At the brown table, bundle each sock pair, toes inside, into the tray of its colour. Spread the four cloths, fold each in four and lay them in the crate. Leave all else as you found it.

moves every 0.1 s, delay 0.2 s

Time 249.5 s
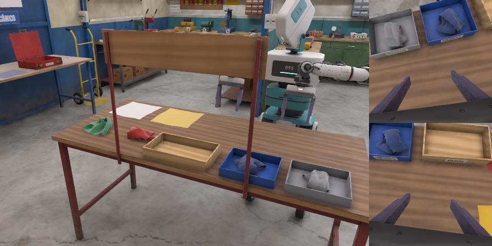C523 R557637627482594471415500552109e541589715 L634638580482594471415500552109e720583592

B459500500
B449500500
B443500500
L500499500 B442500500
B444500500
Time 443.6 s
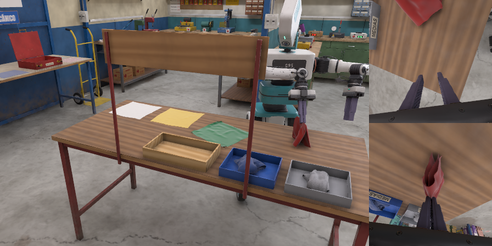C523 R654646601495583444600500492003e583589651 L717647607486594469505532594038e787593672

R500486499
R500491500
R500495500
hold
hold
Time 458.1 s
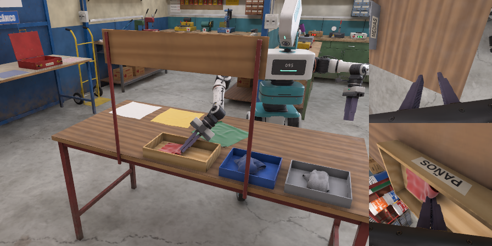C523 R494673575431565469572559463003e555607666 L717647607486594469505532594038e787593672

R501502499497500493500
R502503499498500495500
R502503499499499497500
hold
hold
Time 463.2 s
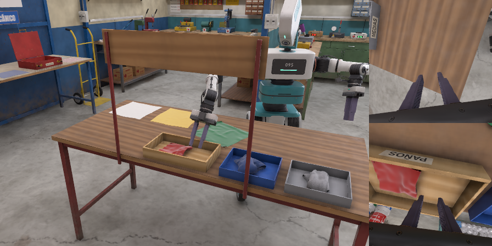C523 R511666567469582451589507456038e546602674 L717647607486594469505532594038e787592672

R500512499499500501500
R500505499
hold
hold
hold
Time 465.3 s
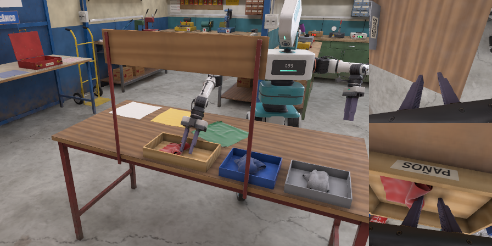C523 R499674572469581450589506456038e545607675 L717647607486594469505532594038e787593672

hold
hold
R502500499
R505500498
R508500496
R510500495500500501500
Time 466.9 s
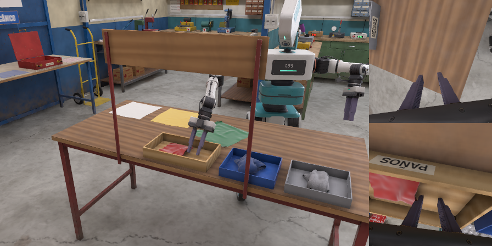C523 R509673567469581450589507456038e547606673 L717647607486594469505532594038e787593672

R503485500
R502487501e497491502
R501490500e498493501
R500493500e499495502
R500496500
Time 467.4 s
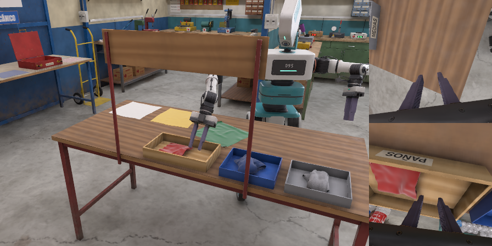C523 R510666567469581450589507456038e545602674 L717647607486594469505532594038e787593672

hold
hold
hold
R497500502
R493499504499502500500
R488498506498504499500
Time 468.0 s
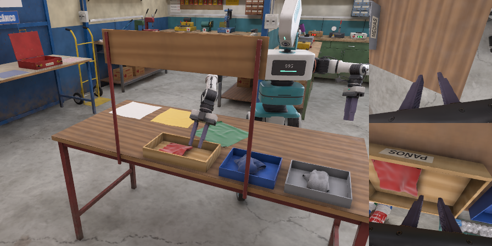C523 R510664567469581450589507456038e545601674 L717647607486594469505532594038e787594672

R484498507498504499496
R480498509497505499500
R478498511497507499494
R477499511497507499500
R477500510497507499500
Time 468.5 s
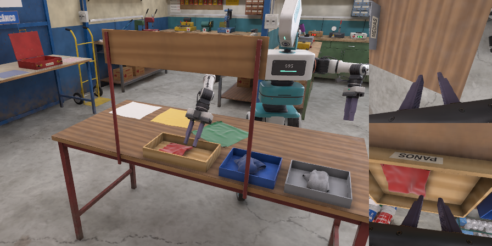C523 R503663571466579449586504449038e542601678 L717647607486594469505532594038e787594672

R476501511497507499500
R475501511497506500500
R474503511498506502500
R474506511498506502497
R478509510498506502500
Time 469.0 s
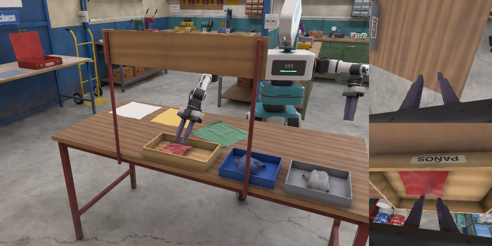C523 R490663577461577449579500439032e539602682 L717647607486594469505532594038e787594672

R483511508498506501500
R490514504499504501500
R495515502
R498513501
R499511501
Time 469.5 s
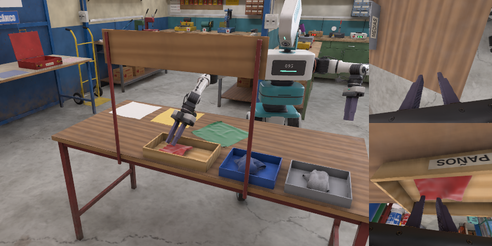C523 R479668582454574452572500431029e539605683 L717647607486594469505532594038e787594672

hold
R500502500
hold
hold
hold
R500501500
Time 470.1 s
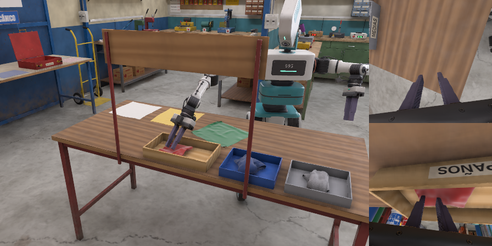C523 R479673582453574452572500431029e540607682 L717647607486594469505532594038e787594672

hold
hold
R499501500
R497501501
R495500502
R494500503
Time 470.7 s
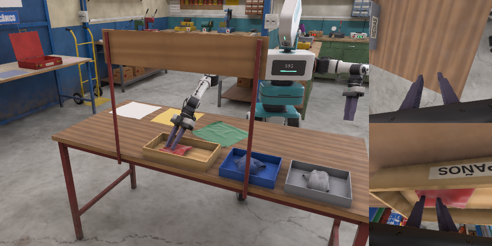C523 R478673582453574452572500431029e540607682 L717647607486594469505532594038e787594672

R494501503
R495501503
R496501502
hold
hold
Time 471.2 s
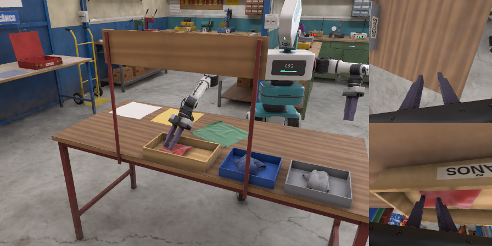C523 R475674584453574452572500431029e540608682 L717647607486594469505532594038e787594672

hold
hold
R500501500
hold
R500501500
R500502500
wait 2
R500502500
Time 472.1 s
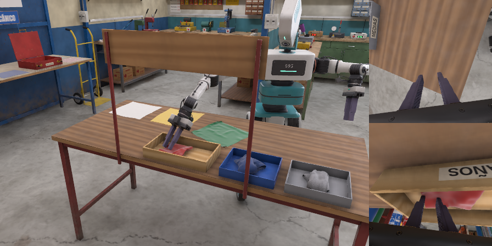C523 R475674584453574452572500431029e540608682 L717647607486594469505532594038e787594672

R499502501
R496502501
R494502502
R494502503
R493502504
R492503504
R492503503
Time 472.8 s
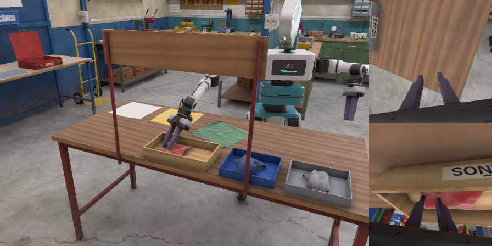C523 R473674584453574451572500431029e541609681 L717647607486594469505532594038e787594672

R493502503
R493503503
R493503503
R493502504
R493503504
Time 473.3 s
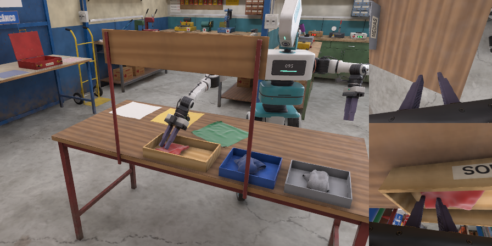C523 R470674586453574451572500431029e542609680 L717647607486594469505532594038e787594672

R494503503
hold
hold
hold
R500496502 L498501498500499500500
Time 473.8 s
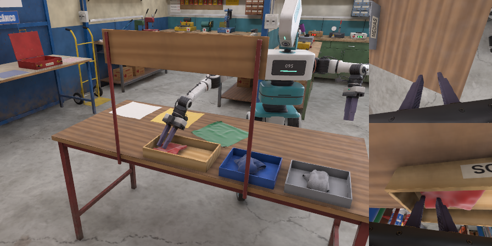C523 R467674587453574451572500431029e543610679 L717647607486594469505532594038e787594672

R501489502501501500503 L496501495501498501500
R503479502 L493501492501497502500
R506473502500501499500 L492502489501496502500
R505474505499503497500 L491503488502496502500
R506480506498505495500 L491503488502496502500
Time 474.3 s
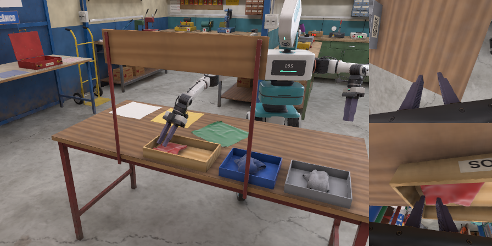C523 R468670588453574452572501430032e540607682 L715647605485594469502532595038e785594670

R507485507497507492500 L491502488501495502500
R508487508496509490500 L492502488501495502500
R509490509496511489503 L492502489501496502500
R508491510495511489500 L492502490501497502500
R508491511495510490500e492492513 L492502490501497502500
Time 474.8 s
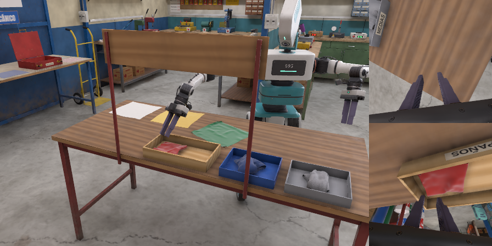C523 R472659591456577454563489423032e535601689 L710648598484594471493528596038e780594663

R509491511496510490504 L493502490501496502500
R510493512496510489500 L493502491501496502500
R509494512495510489500 L493502491501496502500
R509494512495510489500 L493501491501496502500
R509494512496510490500 L493502491501496502500
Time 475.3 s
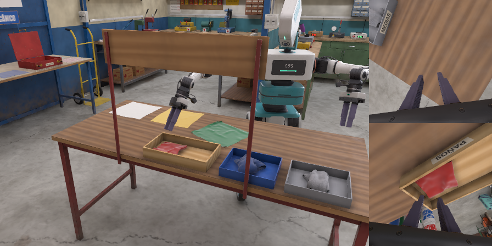C523 R477654597463581455542471414036e531598697 L706650593483595472485525596038e775595659

R509495512496511490500 L493502491501496502500
R510497513495511489503 L493502491501496502500e493499494
R510498512495510489500 L493501491501496502500e493498495
R509498512496510489500 L493502491501496502500e493499495
R509499511496510490500 L493502490501496502500
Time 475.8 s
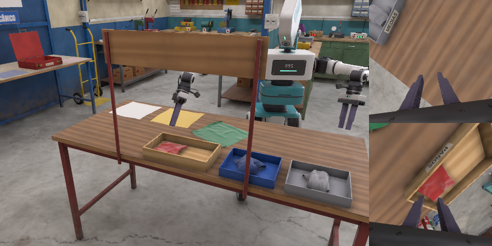C523 R482651604470583454516457411036e528597706 L702651588481595474477522595038e771595655

R508500511496511490500 L493501490501496502500
R508500511498512490500 L493501491501496502500
R508501510499512491500 L493502490501496502500
R508501510499512492500 L492502490501497502500
R508501511500513492500 L493502490501497502500
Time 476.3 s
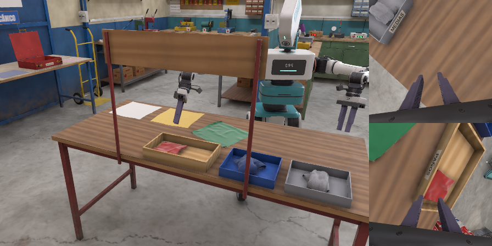C523 R487650610476585453488449414039e527596713 L698652582480595475469518593038e766595651

R508500511500513491500 L493502490501496502500
R508501511500513491500 L493502490501496502500
R508501511499513492500 L493502491501496502500
R509501511499512492500 L493502491501496502500
R508501510500512491500 L493502490501496502500
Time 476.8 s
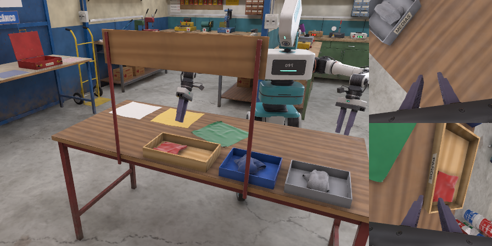C523 R492651616479588457459452422039e526596717 L694653577478594476462515591038e760596648

R508502510500513491500 L492502490501496502500
R508502510500513491500 L492502490501496502500
R509502510499513491500 L492501491501496502500
R509502510499513492500 L493501490501496502500
R509502510500512492500 L493502490501497502500
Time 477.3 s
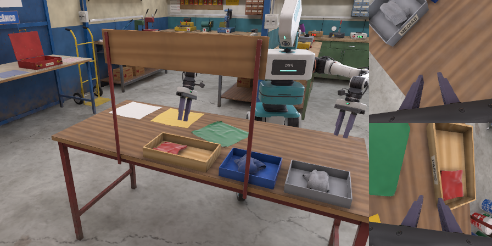C523 R496651622483590461434460436039e526596721 L690654572476594476454510588038e754597645

R508503510500512491500 L493502490501497502500
R508504510499513491500 L493502490501496502500
R509504510500513492500 L492501490501496502500
R509504509500513492500 L493502490501496502500
R509504509499513491500 L493502490501496502500
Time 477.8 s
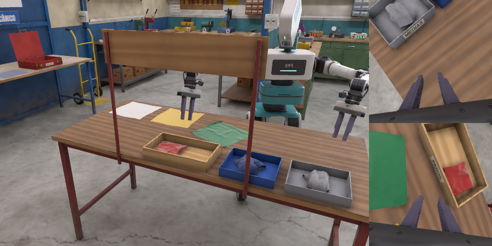C523 R501653627488592463415471456039e526595726 L686655566474594477448506585038e747598642

R508505510499512491500 L493502490501496502500
R508505509500512491500 L493501490501496502500
R509506508500513491500 L493502490501496502500
R509507509499513492500 L492502490501496502500
R508507509499512492500 L492502491501496502500
